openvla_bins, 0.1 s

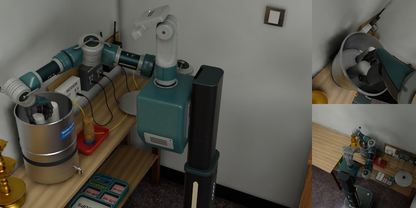R -454 58 1772, 0 83 56, 31 -53 79, 41, tips 11 20 124, 22 75 125, 4 77 125, -12 70 122, -28 72 110. Base. Camera 1331, 1 -83 -56

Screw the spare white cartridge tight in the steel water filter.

128 128 128 128 137 134 71 128 128 128 128 128 128 128 128 128 128 128 128 128 128 128 128 128 128
